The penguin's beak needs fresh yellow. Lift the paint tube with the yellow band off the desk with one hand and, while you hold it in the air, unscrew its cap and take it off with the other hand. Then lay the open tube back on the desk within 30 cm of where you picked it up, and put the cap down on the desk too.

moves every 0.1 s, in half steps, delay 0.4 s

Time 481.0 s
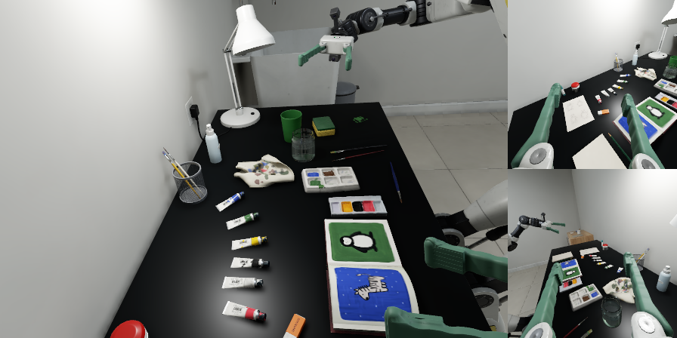C536 R542573476456507411410495544124e652564569 L530572296421529554561530574124e652591255

hold
L495504508500498498500
L490512519501494494500
L480526540499490488500
L469540561500486482460
L462544570500482480460
L462544570500482480460
L467540565500482482460
L476532552499486486460
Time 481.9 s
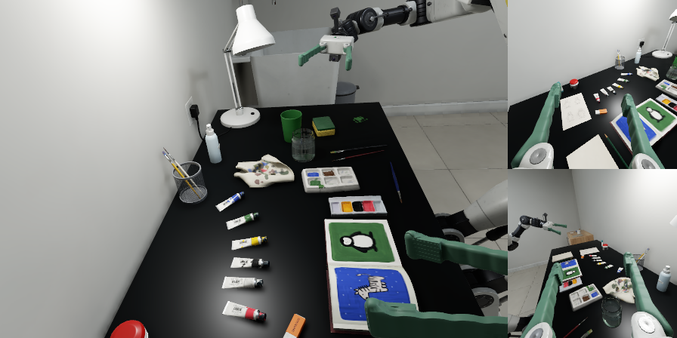C536 R543573476456507411410495544124e652564569 L526577305420536548558524578117e648589253

L482524538499490488467
L484522535501492490500
L484522535501492490500
L484520533499492490500
L485516527499494492500
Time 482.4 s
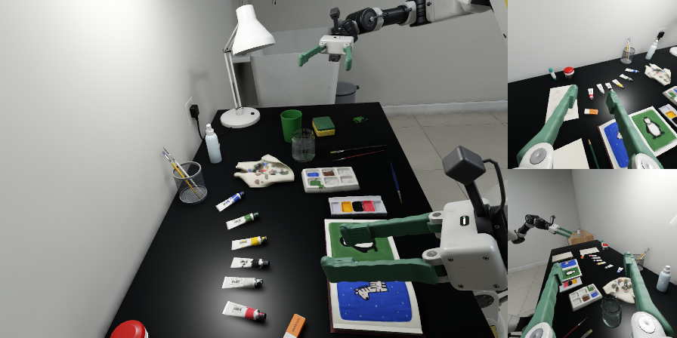C536 R542573476456507411410495544124e652564569 L518587320421549536549516586047e630576246

L488516523501494492500
L490518521501494492500e450516517
L490516523501496492500
L489516525501496492500
L487516525499494494500
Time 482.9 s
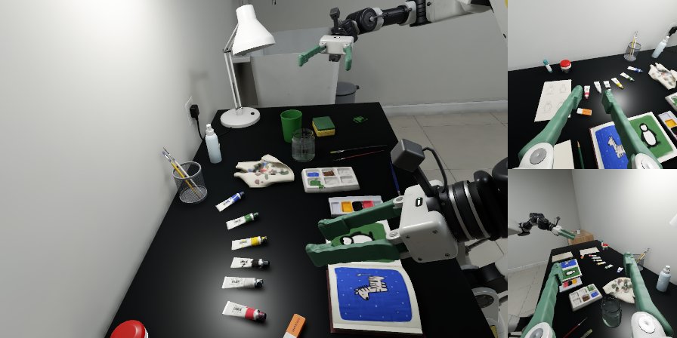C536 R542573476456507411410495544124e652564569 L514593328422555530543512589042e614565244

L487516527499494492500
L485518529499492490500
L484522533499490490500
L482524536499490490500e424508550
L482522538499492490500e430478539
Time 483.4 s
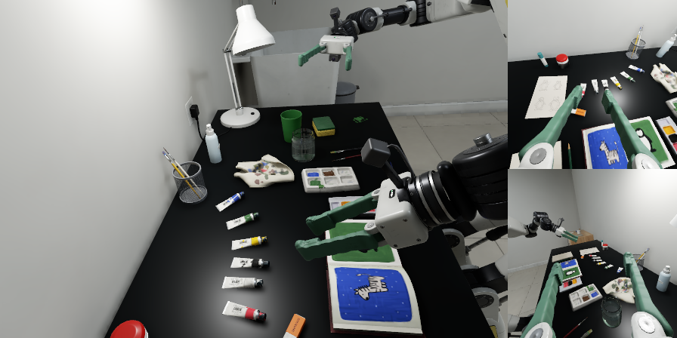C536 R543573476456507411410495544124e652564569 L510597335425561526539509592042e599572252

L482522536499492488500e430454531
L484522537501490488500e433444529
L484524537501490488500e436444533
L482524536499492488500e439448540
L482526538499490488500e441452546
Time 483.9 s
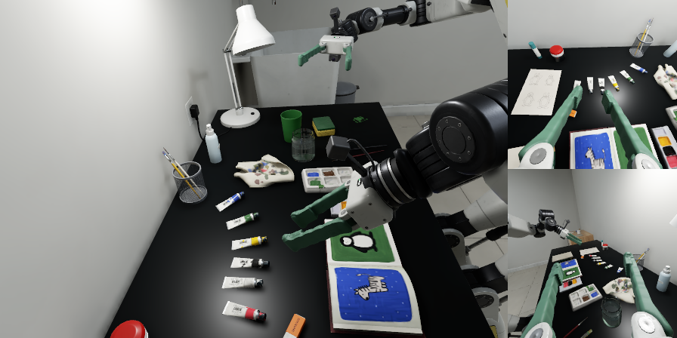C536 R542573476456507411410495544124e652564569 L505603345429568520532506595042e579570264

L476534552500486484500e430450569
L469542565500484480500e424452591
L464552573498482478500e427456605
L464562573499480476500e436458612
L463566566501480476500e448458607
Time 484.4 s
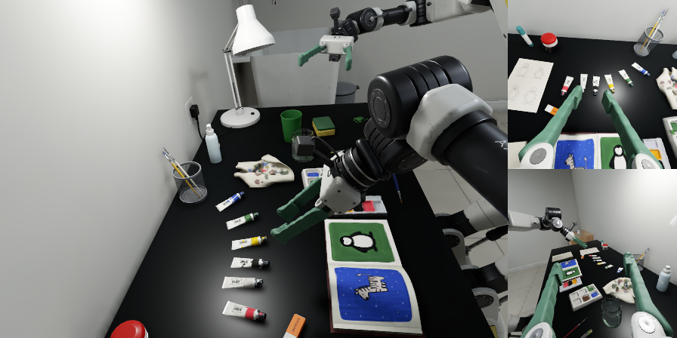C536 R543573476456507411410495544124e652564569 L500611357436576513522502598042e561556277

L464568559500480478500e459462602
L471556545502484482500e473472584
L481538530501490488500e486490555
L492520515501496494500
hold
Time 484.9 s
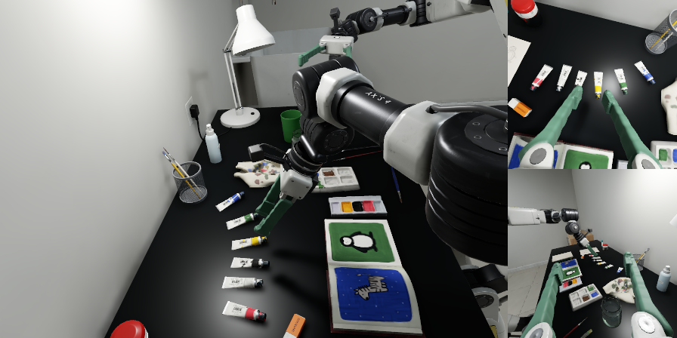C536 R543574476456507411410495544124e652565569 L489628375453588501503500600042e545544307

hold
hold
L500502500
hold
hold
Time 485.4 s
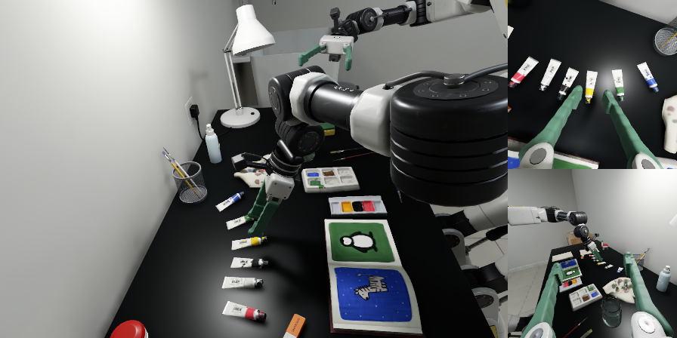C536 R543573476456507411410495544124e652564569 L487633379458591499498500600042e543543315

L496506498
L492518497
L486532495
L479544494
L480544496
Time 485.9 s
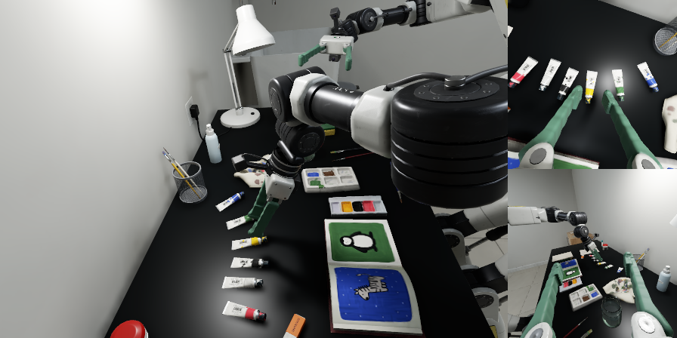C536 R543573476456507411410495544124e652564569 L486634379458591499498500600042e543544314

L484538498
L490524501
L496514502
L498506502500500500475
hold
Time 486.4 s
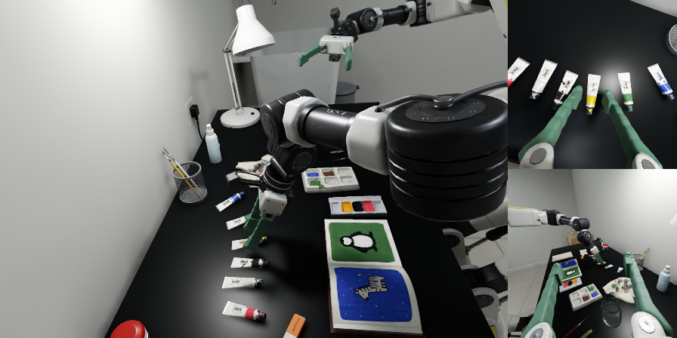C536 R542573476456507411410495544124e652564569 L482644378458591499498500600042e543550316

hold
hold
hold
hold
hold
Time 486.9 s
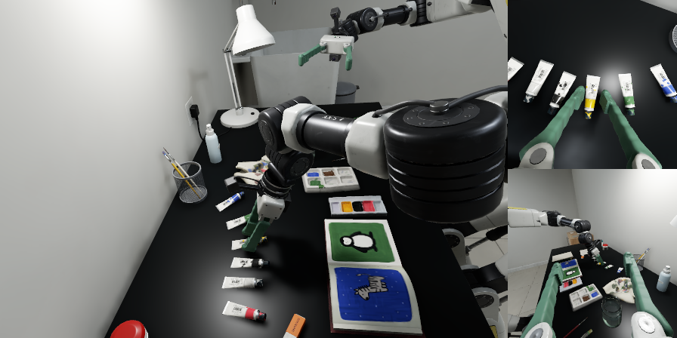C536 R543573476456507411410495544124e652564569 L481646378458591499498500600022e543551317

hold
R497502492496502485500 L498494498
R494504479489502467500 L500484498502498500500
R490508463484506444500 L504466500504494498500
R489510451478508423500 L510456503508486497500
R490510447475512415500e450544477 L514458503511480493500
R487512448475514415500 L516464504513474491500
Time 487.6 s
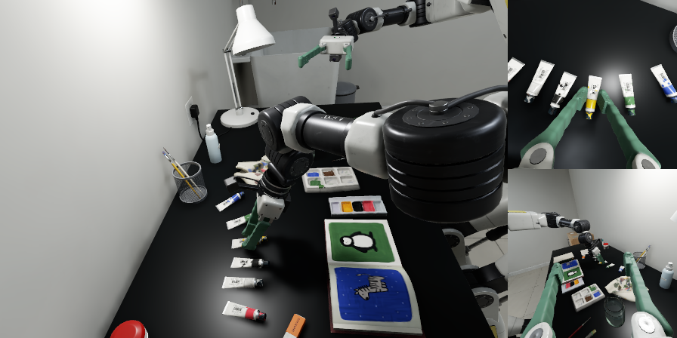C536 R542574474456509411411508545124e651566569 L481644378458591499498500600021e543550316

R487512450475516415500 L518466504513472491500e498474498
R487510450477518417500 L520468504515474492500e496460496
R489510449478518419460e434538463 L519468506515474492500e496454496
R489510451478522419460e430538456 L519468506515474492500e498456496
R487510452480524421460 L517468506515474492500e501454494
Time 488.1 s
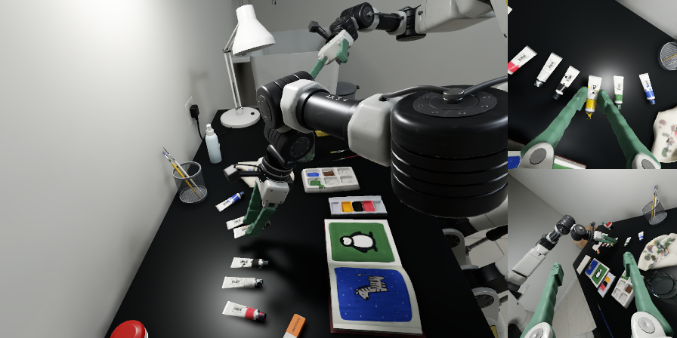C536 R538577460458522412451576542124e637576563 L485633379463593502478489597021e543545314

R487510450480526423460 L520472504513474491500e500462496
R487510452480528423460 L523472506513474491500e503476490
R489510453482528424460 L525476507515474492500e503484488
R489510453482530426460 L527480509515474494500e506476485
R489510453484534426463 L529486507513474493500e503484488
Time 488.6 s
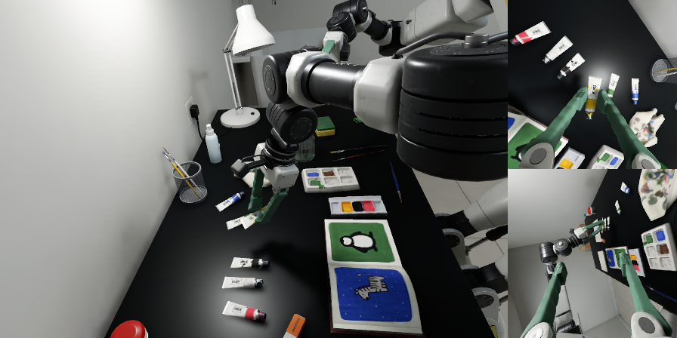C536 R535580446461535415526593526095e619584552 L490625380469595506453479586021e543533312

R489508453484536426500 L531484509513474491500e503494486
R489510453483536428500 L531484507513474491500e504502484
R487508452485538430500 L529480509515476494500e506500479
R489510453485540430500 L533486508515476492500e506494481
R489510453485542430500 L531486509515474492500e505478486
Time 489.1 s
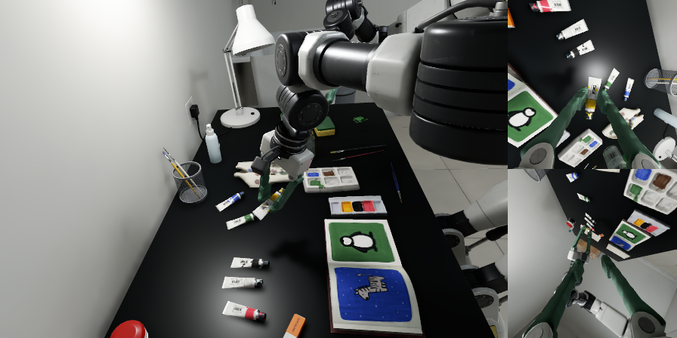C536 R532583432465547419585553494030e601584541 L498620383473596511432473568021e544529309

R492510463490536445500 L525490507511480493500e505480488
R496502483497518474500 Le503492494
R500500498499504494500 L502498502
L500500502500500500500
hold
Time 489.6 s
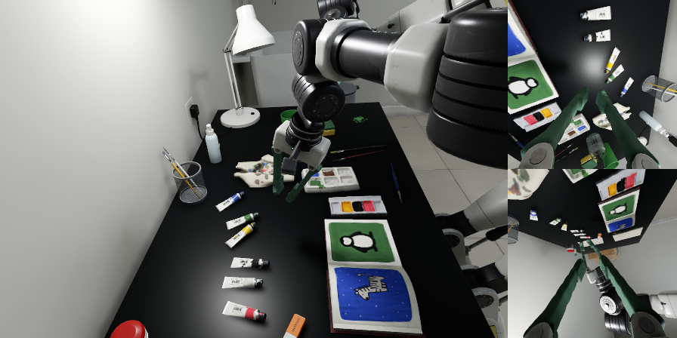C536 R529585420469557424590492458030e586581528 L506615385476595518417470546017e545526304

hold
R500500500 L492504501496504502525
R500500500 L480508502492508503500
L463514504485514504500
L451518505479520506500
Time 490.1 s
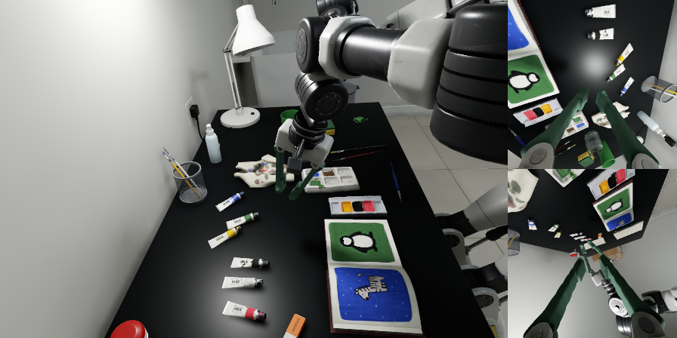C536 R529585420469557424589489456030e586581527 L507615385476595518416470546017e546525304

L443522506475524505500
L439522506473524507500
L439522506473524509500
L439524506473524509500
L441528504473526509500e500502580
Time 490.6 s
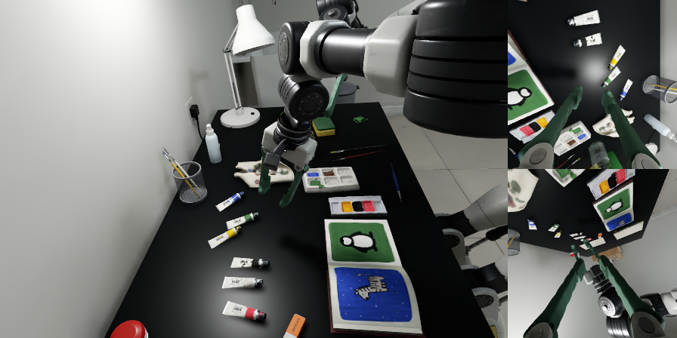C536 R529585420469557424589489456030e586581527 L496619386475596507426476562042e542525317

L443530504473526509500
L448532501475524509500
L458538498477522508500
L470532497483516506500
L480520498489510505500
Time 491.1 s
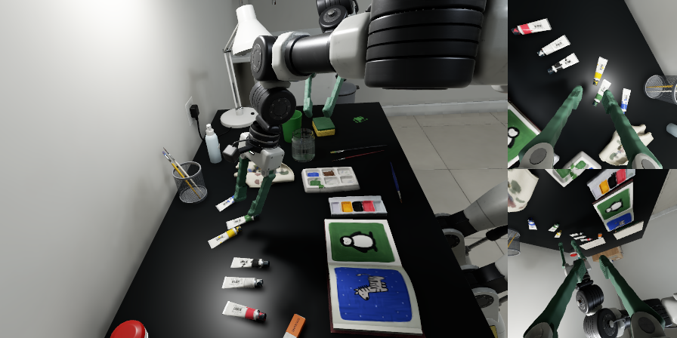C536 R529585420469557424589489456030e586581527 L479626387468594489444490583042e541526340

L490510499
L498504500498502502500
hold
hold
hold
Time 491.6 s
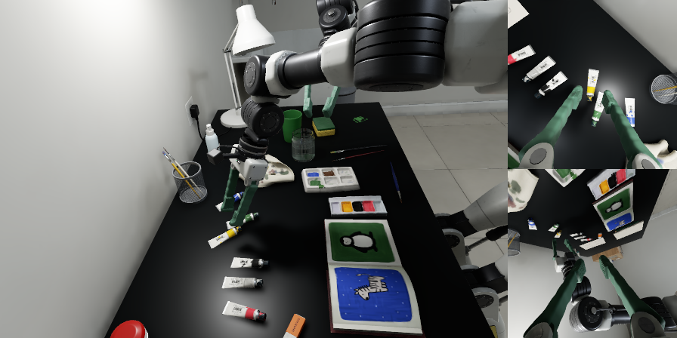C536 R529585420469557424589489456030e586581527 L472633387462591481456500590042e542532351

L494510497
L489522493
L483538490500502500500
L477544488
L481542490
L487532493
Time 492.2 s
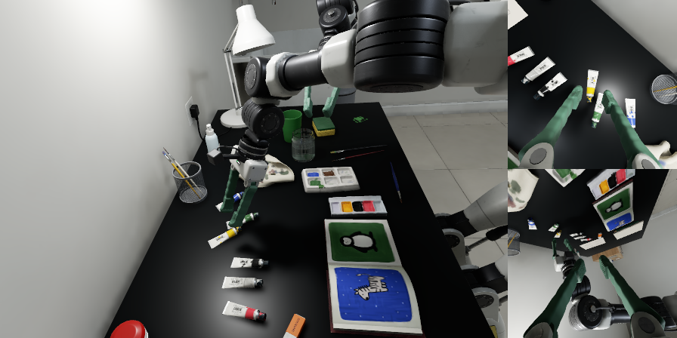C536 R529585420469557424589489456030e586581527 L471634387461590481456500590042e542533351

L492522495
L494512497
L498506500
hold
hold
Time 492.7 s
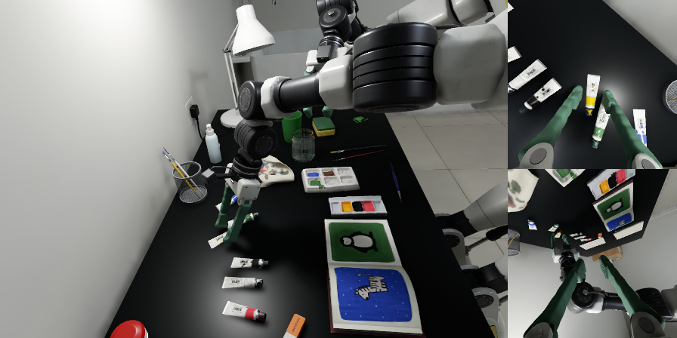C536 R529585420469557424589489456030e586581527 L466645384461590481457500590042e543541353

L498506500500500500490
L498506500500500500490
L498506500500500500490
L498506498500500500479
L498504498
hold
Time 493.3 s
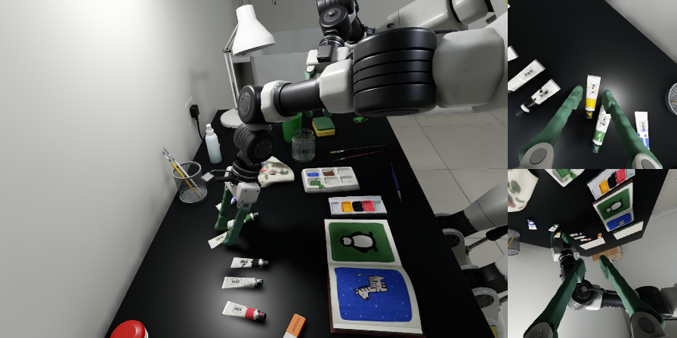C536 R529585420469557424589489456030e586581527 L466645384461590482457500590038e543542353

hold
hold
hold
hold
R498502498498504496500 L500494498
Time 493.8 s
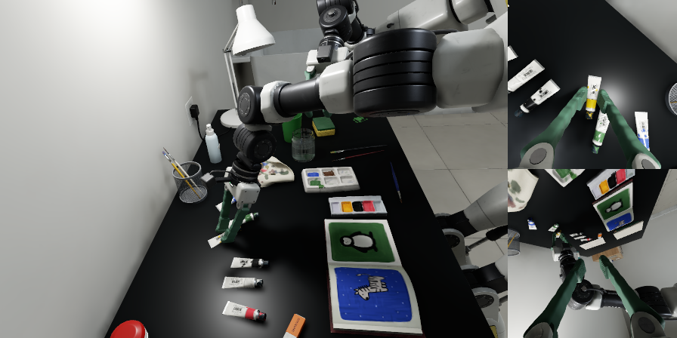C536 R529585420469557424589489456030e586581527 L466645384461590482457500590021e543542353

R497502494499506492500e494486503 L502482498500498500500
R497502488497510486500e487472507 L508464501504494498500
R497502486496516479500e485468504 L518452502510488497500
R496504481497520476500e482468500 L528446503517482496500
R496504481497522476500e480466498 L536448504521476494500
R496506481497520476500e480466496 L540448502521472492500
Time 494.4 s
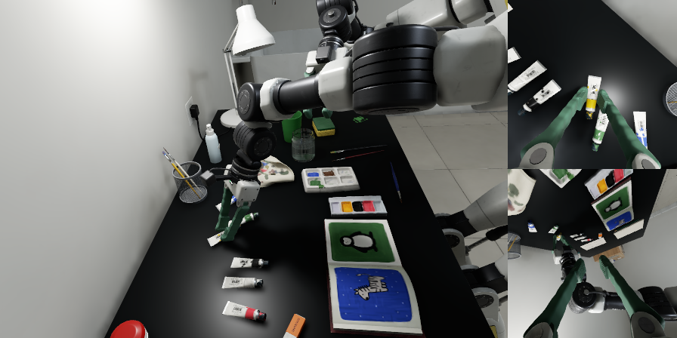C536 R528586418469558425586483452030e585578528 L467642384462591482455499589021e542539351

R494504481495520475500e480464496 L542448502521472490500
R494504481495520473500e479466492 L548454505523472490500
R496504481497520474500e480476484 L552460505523472492500
R496504479497520476500e482476484 L558468504523472492500
R496504481497522476500e481472488 L562474505523472492500e508480439
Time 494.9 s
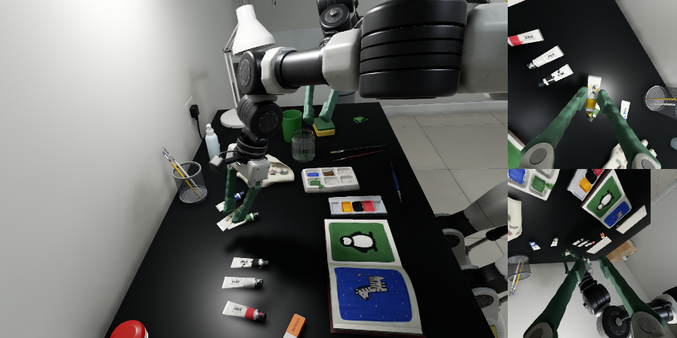C536 R527587413469563428569462438030e580569527 L476627385469595491436486576021e541529337

R496506481495522473500e482480482 L564478507523472492500e508474441
R496506483495520475500 L564476507523472492500e510482443
R496510485497520476500 L566478507523472492500
R496514485497520474500 L564480505523472490500
R496516485497520474500 L564480505525472491500
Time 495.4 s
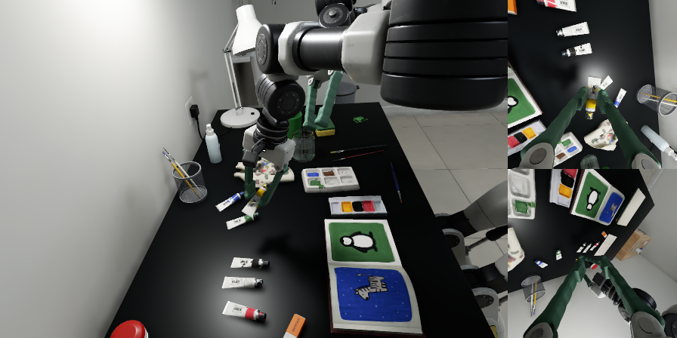C536 R526588408472567432543445428030e574562523 L492618386475597505418476552021e542523320

R497514486497520476500 L562478507523474492500
R497514488496520477500 L560478506521474492500
R497514490496518479500e491494489 L556478506521476494500
R497510494498514484500e492484499 L542486504517482496500e512500465
R498504496497508490500e496484502 L526492501509490495500e508496481
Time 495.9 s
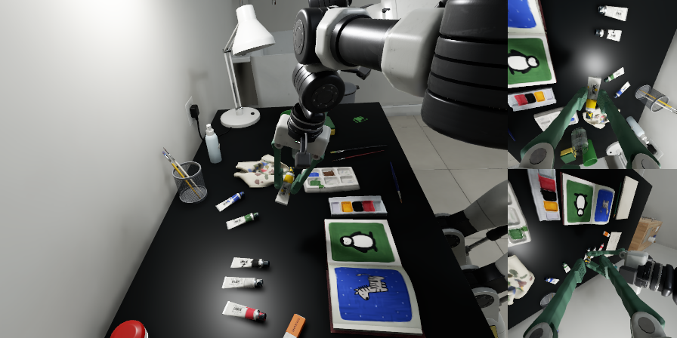C536 R525592404476571434514435425030e571562516 L510612388477595520406473522021e546524304

R498500498498504496500 L510494501504496496500
hold
R500502500
hold
hold
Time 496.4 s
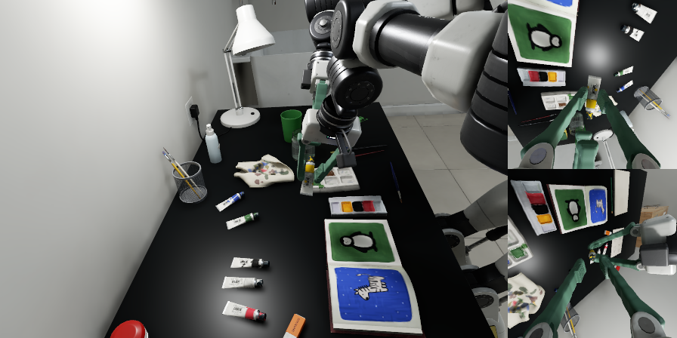C536 R524594402478573435497433426030e569559515 L520608389477593529403475505021e548525296

R497508492
R494518483
R491526475502502500500
R489528473
R492522479
R497514488
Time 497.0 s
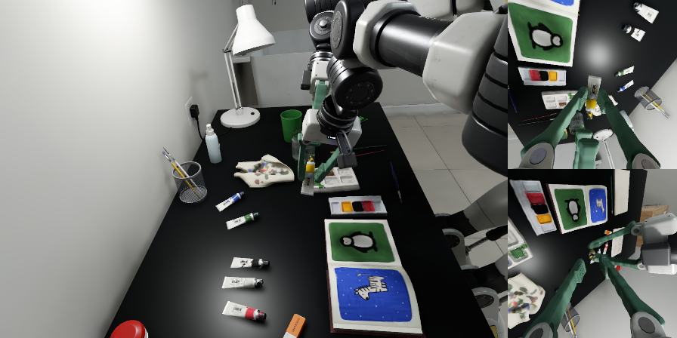C536 R524595401478573435497433426030e569560513 L520608389477593529403475505021e548525296

hold
R500502498
R500500500500500500470
hold
hold
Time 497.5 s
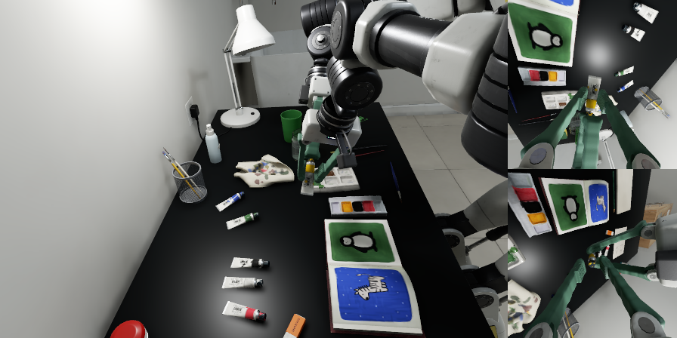C536 R522601395477573436496434425030e568563509 L520608389477593529403475505021e548525296

hold
hold
hold
hold
hold
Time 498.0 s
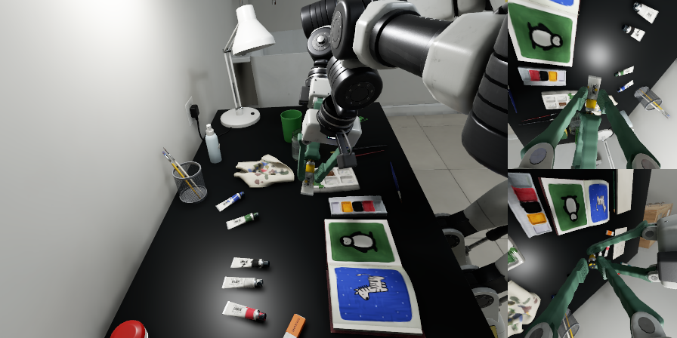C536 R522601395477573436496434425013e568563509 L520608389477593529403475505021e548525296

R500500500504482515500
R500500500511464533500
R500500500517446548500
R500498500520434558500e495472510
R498498500522428563500
R500500500524428563500
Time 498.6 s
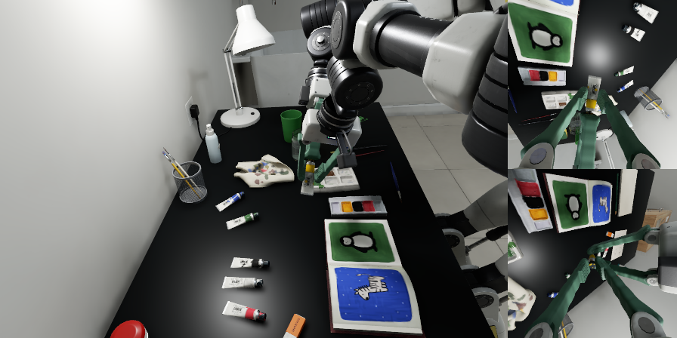C536 R522601395477573436514437424012e568562509 L520608389477593529403475505021e548525296

R500500500524428563500
R500500500521426565500
R500500500521426565500e499468512
R500500502523428565500
R500498500524428563500
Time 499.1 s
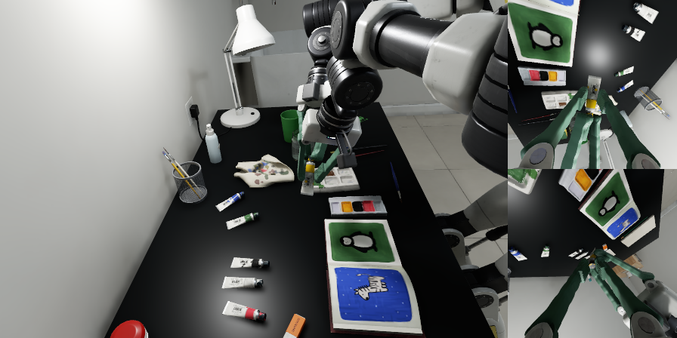C536 R522601395477573436585483450012e567555512 L520608389477593529403475505021e548525296

R500500500524428563500
R500500500521428565500
R500500500521428565500
R500500502523426565500e498464502
R500500500523426565500
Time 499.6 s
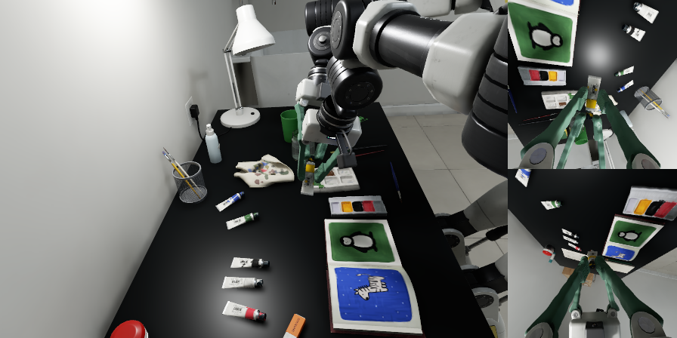C536 R522601395477573436588544519012e566547514 L520608389477593529403475505021e548525296

R498500500524428563500
R500500502524428563500
R500500502521428565500e502466504
R500500500521428565500
R500498500523428565500
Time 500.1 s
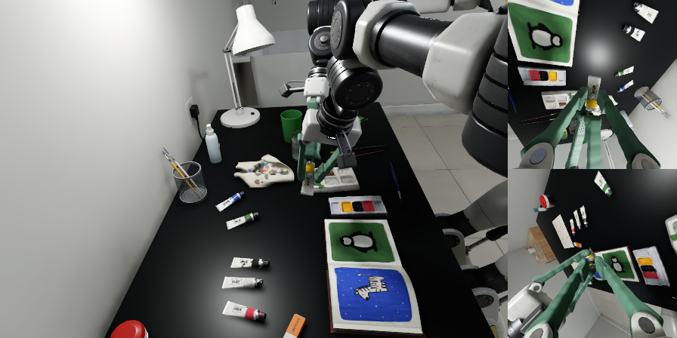C536 R522601395478573436516568572012e566539514 L520608389477593529403475505021e548525296

R500500500523428565500
R498500500524426563500
R500500500524426563500
R500500500521428565500e501466494 L502500500
R500498500521428565500
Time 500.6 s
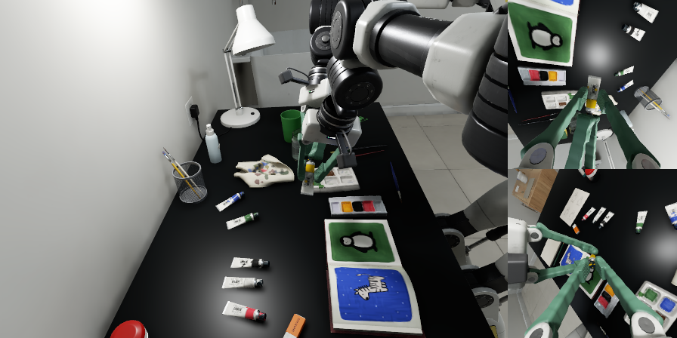C536 R522601395477573436431534564012e566530514 L520608389477593529403475505021e548525296

R500498500523428565500
R498498500523428565500
R498500500522428563500e503462490
R498500500522428563500
R498498500523428565500
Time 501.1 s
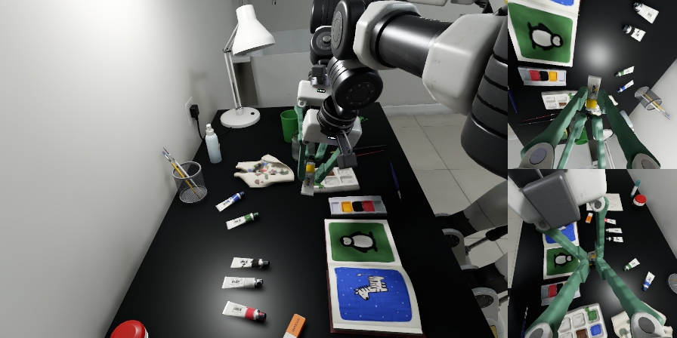C536 R522601395477573436404472502012e566521512 L520608389477593529403475505021e548525296

R500498500517446548500
R500500500506476521500
R498500500
hold
R498500500500500500511
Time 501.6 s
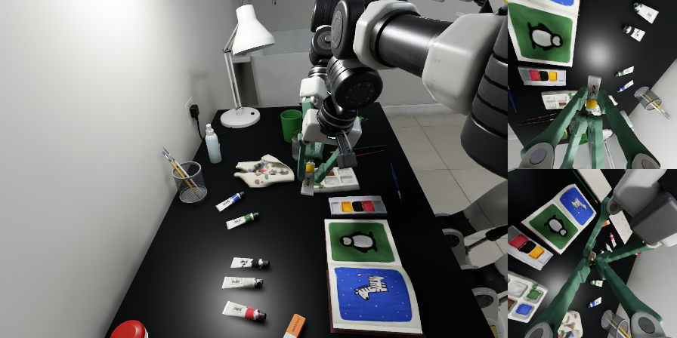C536 R522601395477573436451435442012e567512509 L520608389477593529403475505021e548525296

hold
R500500500
hold
R502500500500502500500
R500500500494522483500
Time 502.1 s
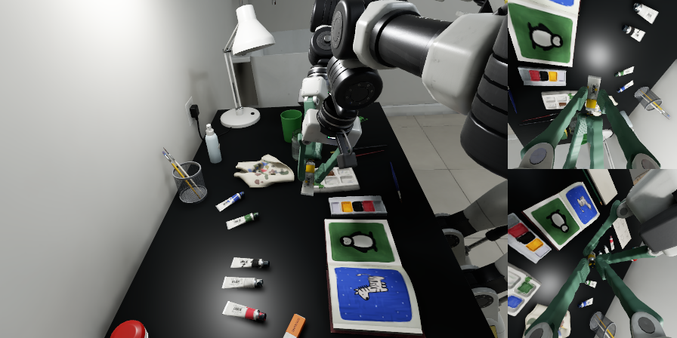C536 R522600395478573436454434441023e567512509 L520608389478593529403475505021e548526296

R500500500485552456500
R500502500478570437500
R500500500477574433500e497530512
R500500500477574435500
R500500500476574437500
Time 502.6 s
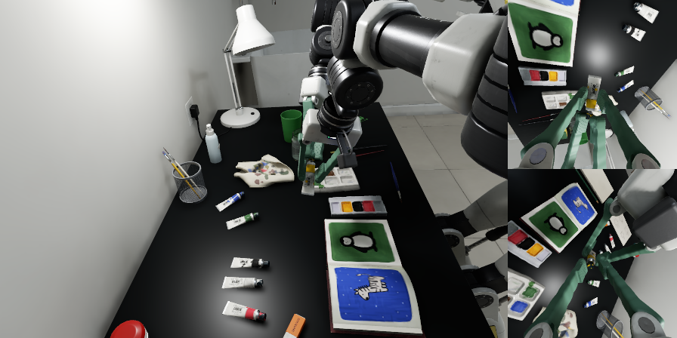C536 R522601395477573436434440455023e567515510 L520608389477593529403475505021e548525296

R502502500476572437500
R500500500478572437500e499524506
R500500500479572435500
R500500498478572437500
R500500500478572437500
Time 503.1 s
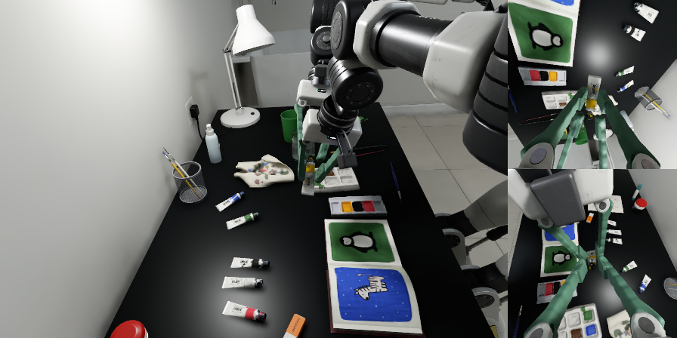C536 R522601395477573435404492526023e566524513 L520608389477593529403475505021e548525296

R500500500476572437500
R500500500476572437500
R500502500478572437500e500526502
R500500500478572437500
R500498500478572437500
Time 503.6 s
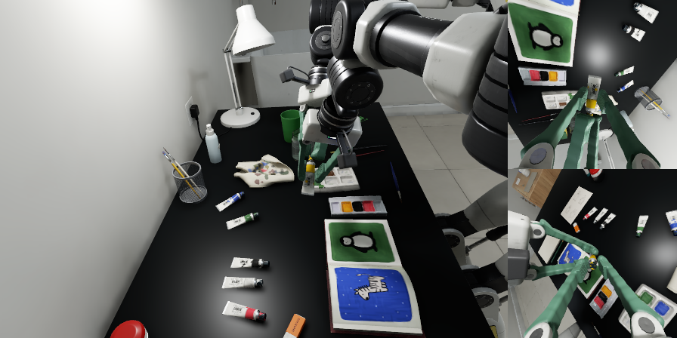C536 R522601395477573436455551573023e566533515 L520608389477593529403475505021e548525296

R500500500478572437500
R500502500476572437500
R498500500476572437500e505570490
R500500500479572435500e506586481
R500502500479572435500
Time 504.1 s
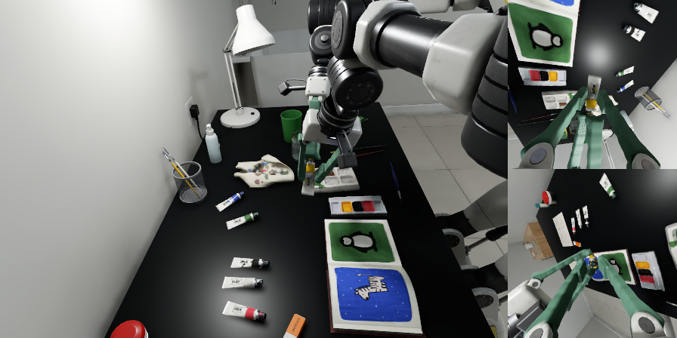C536 R522601395477573436543567561023e566541514 L520608389477593529403475505021e548525296

R500502498478570439500
R500500500486546460500
R500500500496518485500
hold
R500500498500500500477
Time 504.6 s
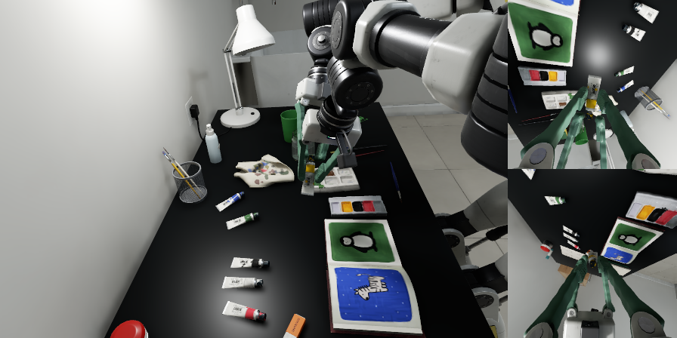C536 R522601395477573436596528498023e568557511 L520608389477593529403475505021e548525296

hold
hold
hold
hold
hold
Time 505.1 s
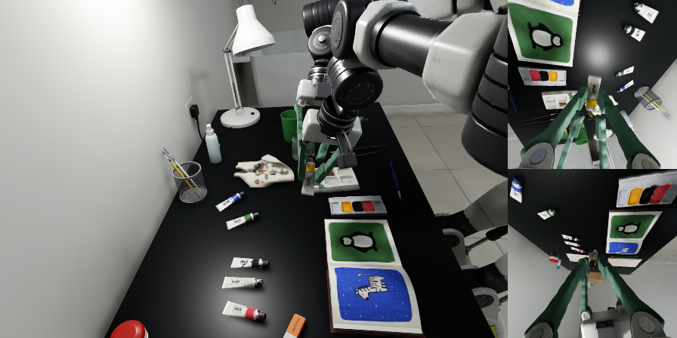C536 R522601395477573436597521489022e567558511 L520608389477593529403475505021e548525296

R500500500500498502500
R500500500508474521500e497478508
R500500502517446546500
R500498502522432561500
R500500502522428563500
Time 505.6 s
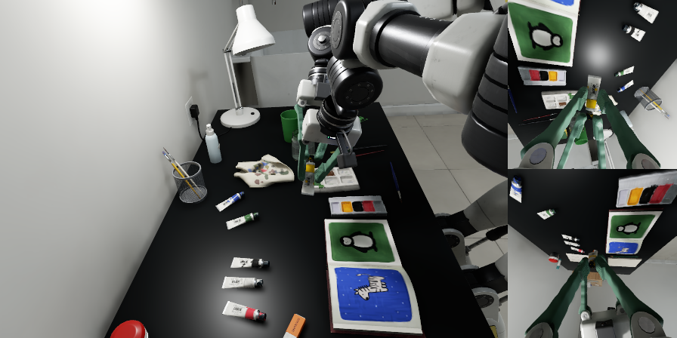C536 R522601395477573436597522490012e568558511 L520608389477593529403475504021e548525296

R500500502522428563500
R498500502524428563500e497466508
R500498500524428563500
R500498500524428563500
R500500502521428565500
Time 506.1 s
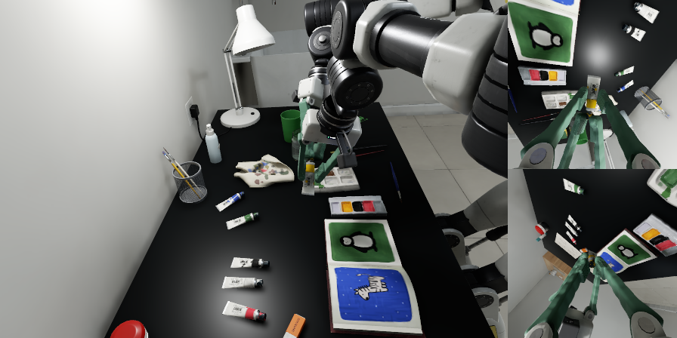C536 R522601395477573435560563550012e567551513 L520608389478593529403475504021e548525296

R498500502521428565500e501468508
R498500502522430563500
R498498502524430563500
R500500500523428565500
R500500500521428565500
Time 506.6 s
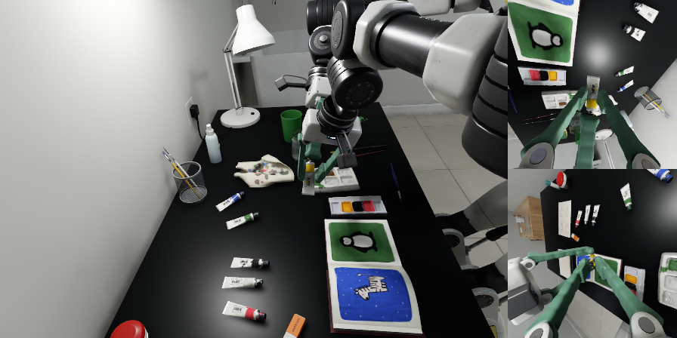C536 R522601395478573435472559576012e566542515 L520608389477593529403475505021e548525296

R498500502522428563500
R498498502522428563500e500462498
R498498500521430565500
R500498500523430565500
R500498502523428565500
